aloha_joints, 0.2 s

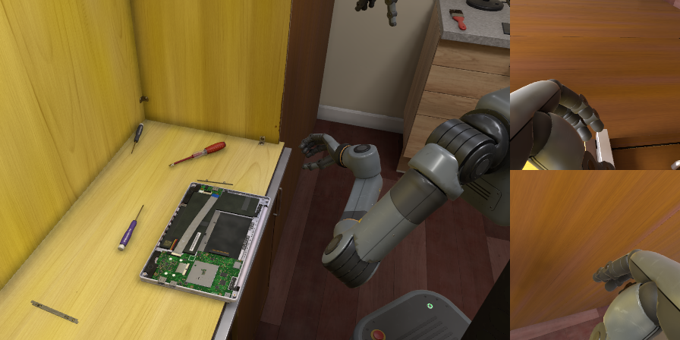R joints 106 44 -55 84 -105 100 -120, 533 32 1159, 0 0 -100, 100 0 0, 96, tips 17 -13 122, 29 106 124, 6 107 125, -18 107 121. L joints -1 47 -45 121 -36 -57 26, 512 209 753, 56 55 -62, -78 61 -17, 36, tips 17 -21 124, 26 -73 125, 6 -73 124, -15 -73 121. Torso joints 543. Camera -317 909 1582, 66 -41 -63, -50 -87 4
[-0.021, 0.825, -0.783, 2.112, -0.628, -0.995, 0.449, 0.37, 0.017, -0.021, 0.124, 0.026, -0.073, 0.125, 0.006, -0.073, 0.124, -0.015, -0.073, 0.121, 1.842, 0.766, -0.968, 1.463, -1.826, 1.742, -2.101, 1.00, 0.017, -0.013, 0.122, 0.029, 0.106, 0.124, 0.006, 0.107, 0.125, -0.018, 0.107, 0.121, 0.543]

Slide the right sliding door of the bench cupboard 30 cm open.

[-0.019, 0.762, -0.870, 1.924, -0.878, -0.931, 0.520, 0.37, 0.017, -0.021, 0.124, 0.026, -0.073, 0.125, 0.006, -0.073, 0.124, -0.015, -0.073, 0.121, 1.842, 0.766, -0.968, 1.463, -1.826, 1.741, -2.101, 1.00, 0.017, -0.013, 0.122, 0.029, 0.106, 0.124, 0.006, 0.107, 0.125, -0.018, 0.107, 0.121, 0.543]
